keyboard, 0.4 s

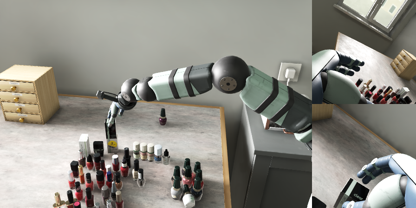R -156 531 854, -41 91 -5, -5 3 100, 41, tips 13 12 105, 20 66 105, 6 66 106, -8 34 55. L -75 436 363, -5 15 99, 100 -4 6, 81, tips 13 10 103, 18 -89 104, 3 -89 105, -11 -90 102. Camera 665, 0 48 88, 100 0 0

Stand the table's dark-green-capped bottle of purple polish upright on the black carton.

R> r21
